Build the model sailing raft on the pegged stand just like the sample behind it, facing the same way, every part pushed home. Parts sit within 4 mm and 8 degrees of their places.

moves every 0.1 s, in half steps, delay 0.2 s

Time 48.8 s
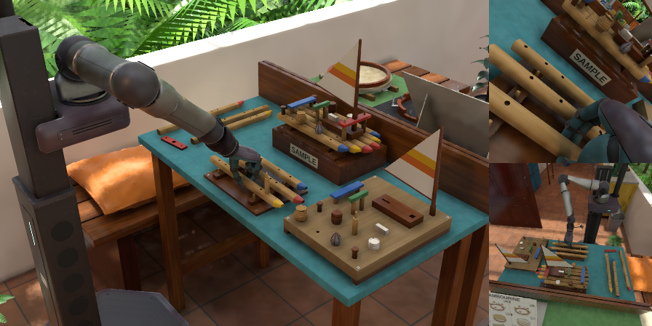C530 R494736631503600499581498559019t515530624i524564625m506564625r490543556l478542551e438628555

R498504499t500509498i500496499m500495498
R498502499t500503500i500499500m500498500
Rt500499500i500501500m500501500
Rt500497500i500503500m500503500
R497500501t500496500i500505500m500505500
R497496501
R497488501t500497500m500503500r500499502l500499501
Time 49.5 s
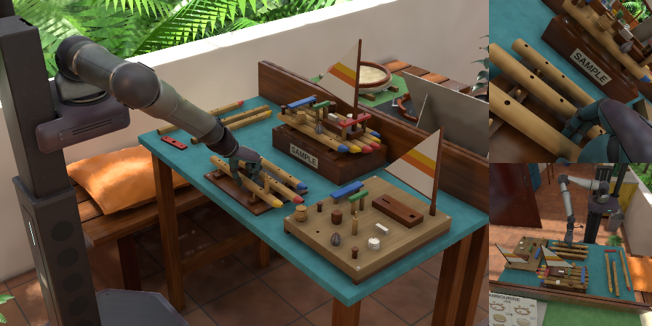C530 R494736631503600499581498559024t515527624i524566625m506566625r490543556l478542551e438628555

R499476504t500498500m500502500r500497503l501497503
R495460515t500498500i500501500r500498506l501497505
R488448534500496500500r500499504l501499506
R476450570500486500500r500500503l500500505
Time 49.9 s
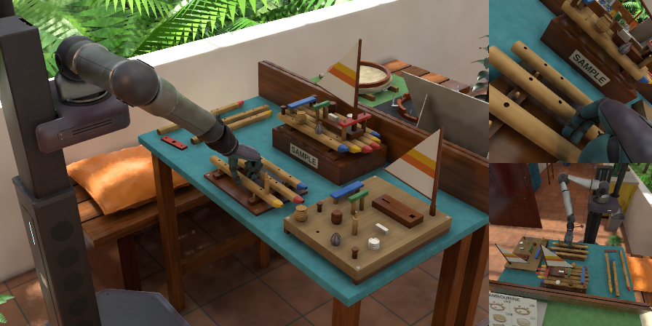C530 R494734631503600499581498559031t515524624i524570625m506570625r490541558l478540553e438626555

R464462602499472502500r500500502e552464550
R456478631499458502500r500500502e577468571
R451488646499446502500r500500502l501500501
R448496654500438500500r500500502l501500501
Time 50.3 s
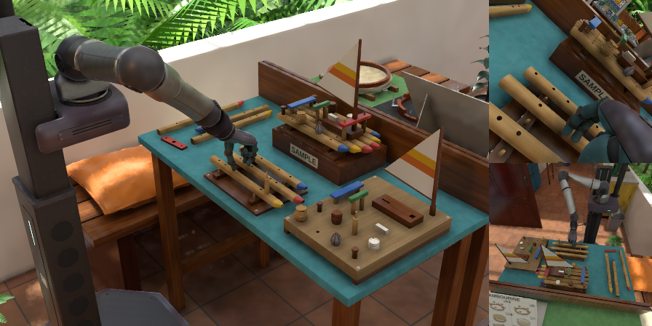C530 R490727643503600499575499566032t515523624i524570625m506570625r490541562l478539558e441620559

R446498655500434500500r500500502
R446500655501432503500r500500502
R446498655501432503500
R448498655501432503500
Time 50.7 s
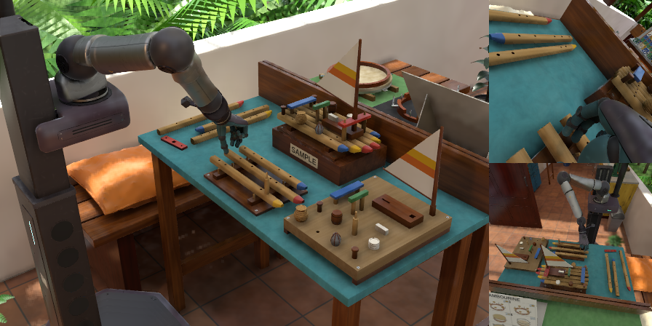C530 R482726668503600499548499588032t515523624i524570625m506570625r490540565l479539559e456616576

R448498655500432500500
R448498655500432500500
R446496655500432500500e500452729
R445496657499432502500e482468722
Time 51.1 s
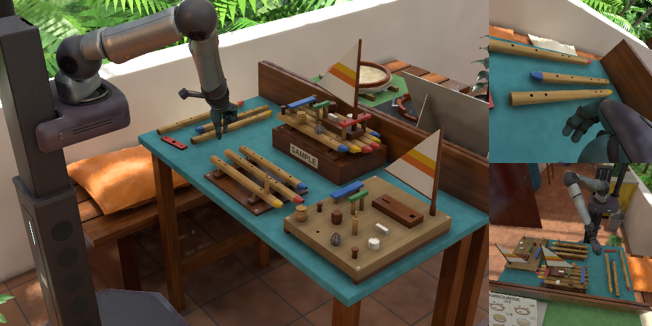C530 R474727693502600500511500599032t515523624i524570625m506570625r490540566l479539559e468607605

R446496655499432502500e460480717
R444498654499432502500e446494708
R447498653500434500500e433508697
R447500651500442500500e428524676
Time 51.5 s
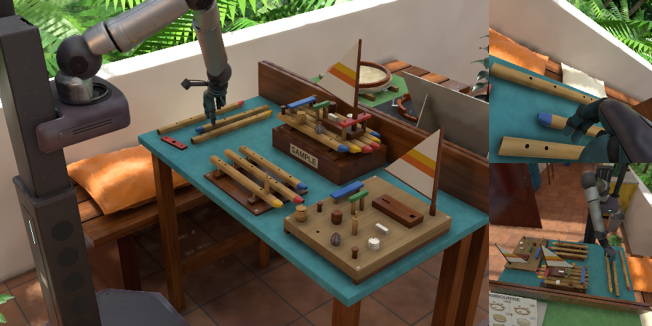C530 R465727721500600500469500595032t515523624i524570625m506570625r490540566l479539559e465600651

R449506641500452500500
R457520618500468500500e441550619
R466532590500482500500e456554590
R479538554500492500500e475550559
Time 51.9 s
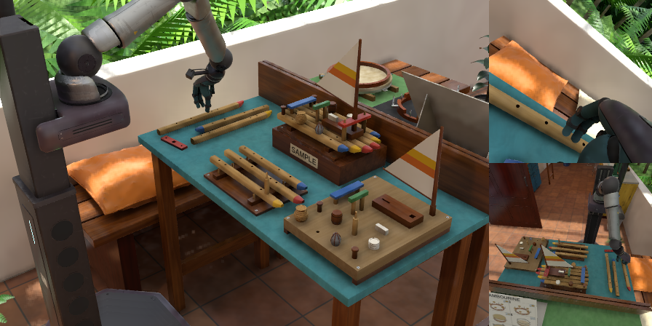C530 R458727743500600500444500583032t515523624i524570625m506570625r490540566l479539559e456603672

R489534526e491538531
R495522507e500524513
Re501512504
hold
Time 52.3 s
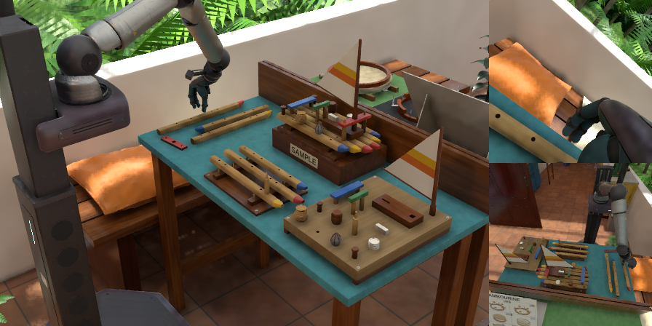C530 R454733752500600499440501580032t515523624i524570625m506570625r490540566l479539559e451611684

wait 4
R501498496
R502498494
hold
hold
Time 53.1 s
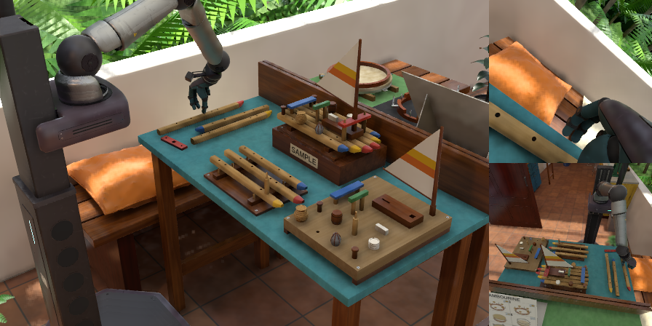C530 R454734752500600499440501580032t515523624i524570625m506570625r490540566l479539559e451612684

hold
R499498497
hold
Rt500498500i500502500m501502500
R499504496
R501512496502500501500
R502524494
R502532494
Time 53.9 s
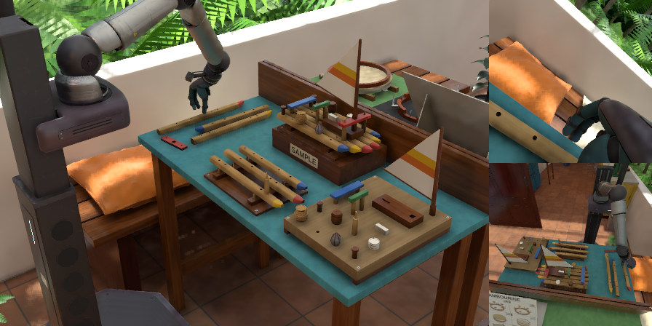C530 R454734752500600499440501580035t515522624i524572625m506572625r490540566l479539559e451612684

R501532496
R501526498
R501516498
hold
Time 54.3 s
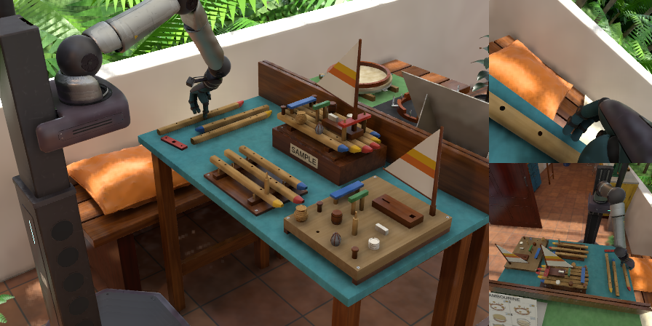C530 R455739751500600500440500580036t515521624i524572625m507572625r490540566l479539559e452616684

hold
hold
R499498497
hold
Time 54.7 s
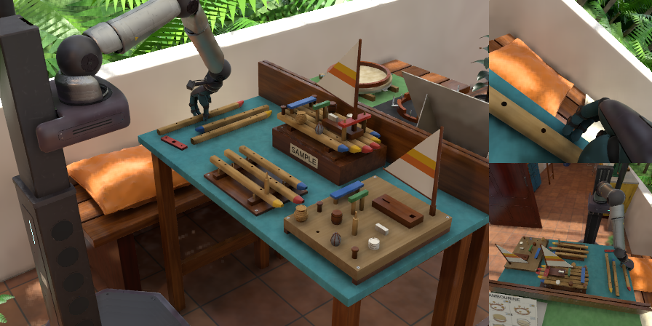C530 R455741751500600500440500580036t515521624i524572625m507572625r490540566l479539559e452618684

Rt500506500i500496500m500495500
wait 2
Rt500505500i500496500m500495500
Rt500504500i500496500m500495500
Rt500504500
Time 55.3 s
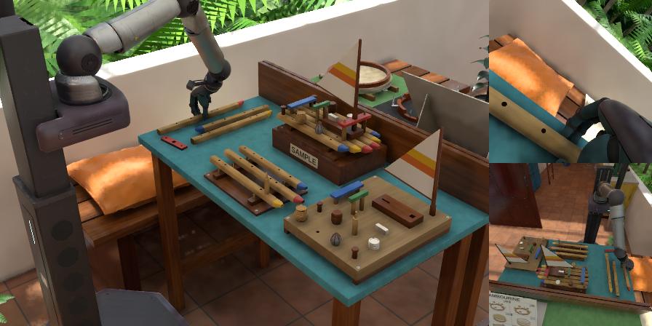C530 R455741751500600500440500580026t515527624i524568625m507567625r490540566l479539559e452618684

Rt500499500i500496500m500501500
Ri500496501
Rt500505499i499500500m499497499
Rt501511497i499498499m499494498r500500499l500500499
